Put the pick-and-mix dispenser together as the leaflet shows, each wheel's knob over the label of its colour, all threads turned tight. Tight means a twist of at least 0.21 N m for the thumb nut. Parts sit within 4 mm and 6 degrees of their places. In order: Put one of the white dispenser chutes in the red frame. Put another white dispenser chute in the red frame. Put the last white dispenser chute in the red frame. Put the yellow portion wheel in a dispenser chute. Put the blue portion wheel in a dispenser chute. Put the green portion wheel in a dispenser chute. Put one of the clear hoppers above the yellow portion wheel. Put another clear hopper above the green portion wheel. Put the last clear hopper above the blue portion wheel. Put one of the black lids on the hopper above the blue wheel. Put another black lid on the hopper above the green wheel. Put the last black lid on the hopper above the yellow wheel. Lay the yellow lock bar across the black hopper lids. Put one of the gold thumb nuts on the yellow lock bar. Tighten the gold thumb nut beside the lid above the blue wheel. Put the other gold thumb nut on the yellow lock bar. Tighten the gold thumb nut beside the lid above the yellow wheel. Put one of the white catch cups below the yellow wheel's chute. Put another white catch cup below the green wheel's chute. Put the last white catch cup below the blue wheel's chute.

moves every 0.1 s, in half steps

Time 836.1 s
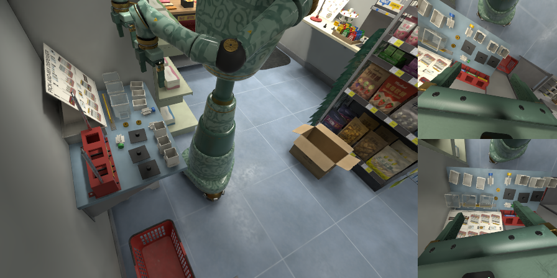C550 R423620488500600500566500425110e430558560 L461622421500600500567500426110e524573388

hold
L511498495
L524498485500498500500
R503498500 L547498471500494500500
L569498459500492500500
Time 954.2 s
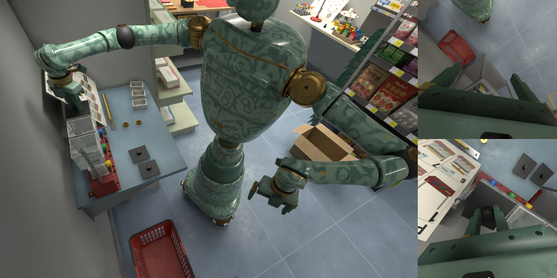C550 R381658413500600499594500467042e427606469 L569668318500600500591500460110e640600323

R500500500
hold
R501490501
R501474501
R506458503
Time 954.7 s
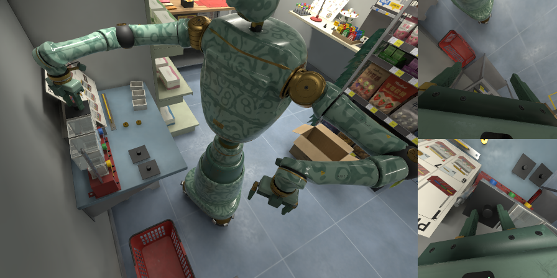C550 R382654413499600499594500467043e427605469 L569668318500600500591500460110e640600323

R511446506
R534452515500498500500
R562468524
R582500524501498499505
R587534513
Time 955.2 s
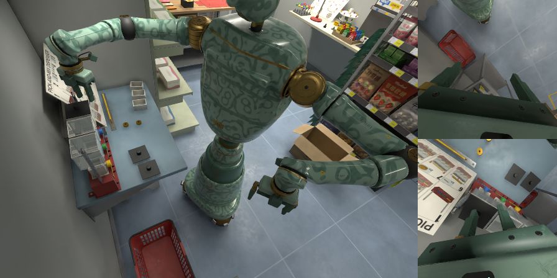C550 R395648417498600499595501468048e428601480 L569668318500600500591500460110e640600323

R582560501
R574576490500498497500
R567584485
R562586484
R562588484499498499500
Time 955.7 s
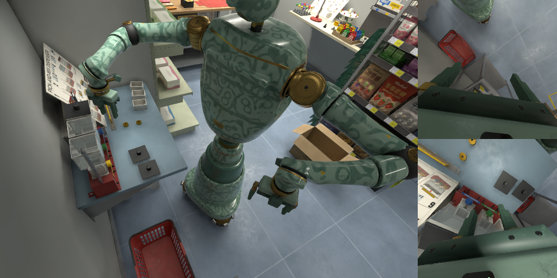C550 R413668414499600500595501469048e429608484 L569668318500600500591500460110e640600323

R561586483
R560586484500498500500
R560588484500498500500
R554588484
R545592487
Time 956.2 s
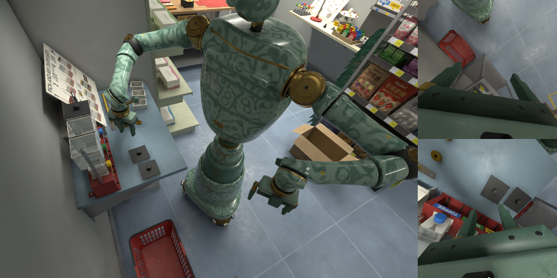C550 R428692409499600500595501470048e432620480 L569668318500600500591500460110e640600323

R537594489500498500500
R531600492
R523592495
R511576497499498501500
R504556499
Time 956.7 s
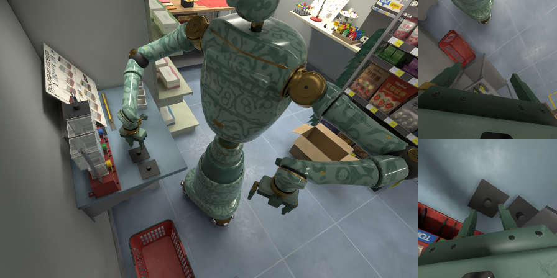C550 R434715407499600500596501472048e437632474 L569668318500600500591500460110e640600323

R503536500
R500518500
R499508501
hold
hold
hold
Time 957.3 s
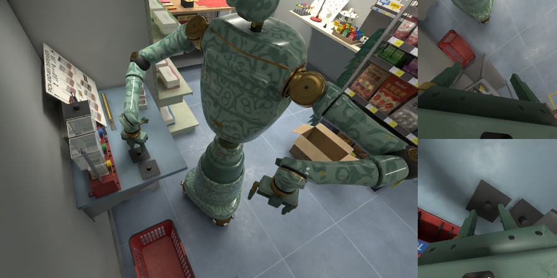C550 R434719408499600500596501472048e438635473 L569668318500600500591500460110e640600323

hold
R501510499499500499500
R500522497
R499530499
R500530500
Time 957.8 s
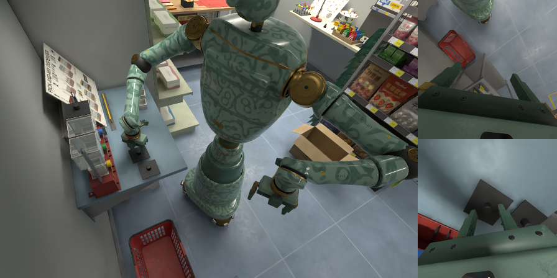C550 R434724407500600500596500472048e439636472 L569668318500600500591500460110e640600323

R500524500500500500500
R500518500
hold
hold
hold
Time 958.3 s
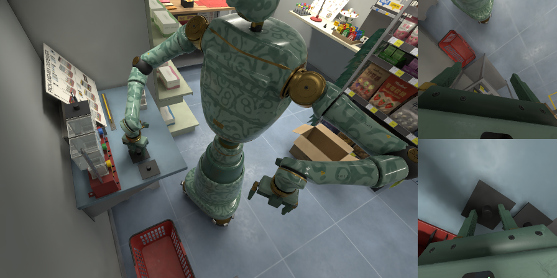C550 R434727407500600500596500472048e440638471 L569668318500600500591500460110e640600323

R500500500500500500460
R500500500500500500460
R501500501500500500469
hold
R500488500
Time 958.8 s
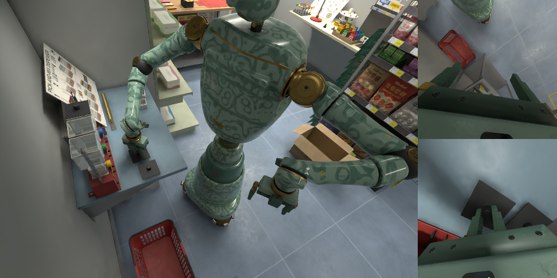C550 R434727407500600500596500472021e440638471 L569668318500600500591500460110e640600323

R500472500
R499448501
R499426501
R497408500e474452517
R496396499
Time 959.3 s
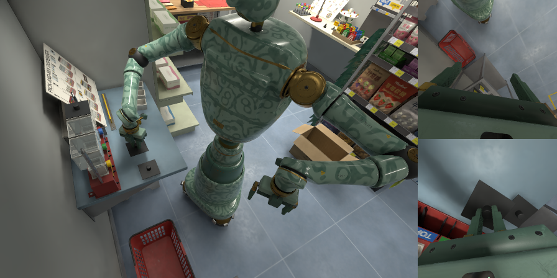C550 R433710407499600499596500472021e436631475 L569668318500600500591500460110e640600323

R492388497
R489388497
R485390496501502499500
R477388494
R475392491
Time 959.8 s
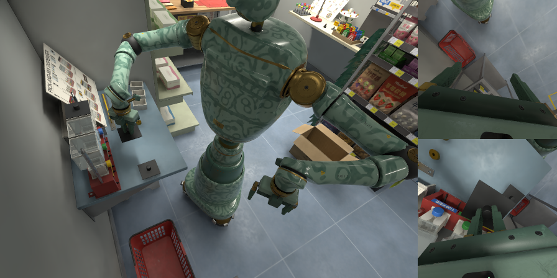C550 R429681406500600499596500471021e431618478 L569668318500600500591500460110e640600323

R470392492
R466396491501502499500
R459398487
R447408479500502500500
R430420471501504501500
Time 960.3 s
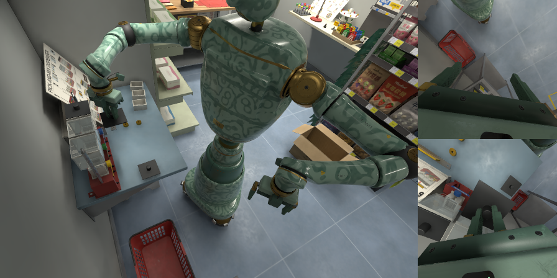C550 R418655402501600499595499470021e428605475 L569668318500600500591500460110e640600323

R414442463
R406470458
R409490458499502501500
R423502463
R441506471499502504500
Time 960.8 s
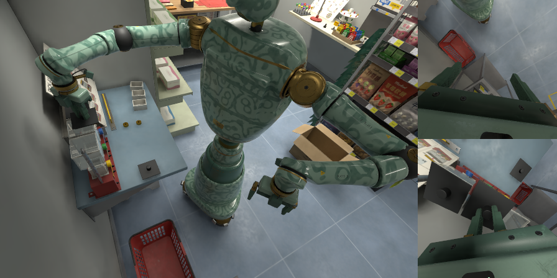C550 R396649392502600500595498468021e427602458 L569668318500600500591500460110e640600323

R462506481
R480504491
R492502497
hold
R500500500
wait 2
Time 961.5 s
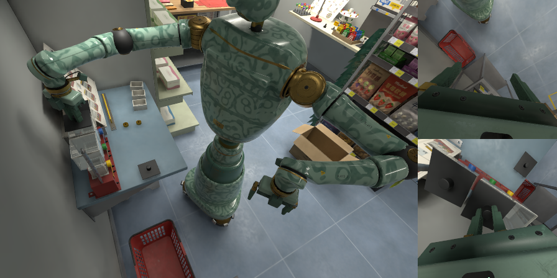C550 R392650390500600499595500467021e428602453 L569668318500600500591500460110e640600323

R500512500
R500524500
R500526500
R501522501
R501518501
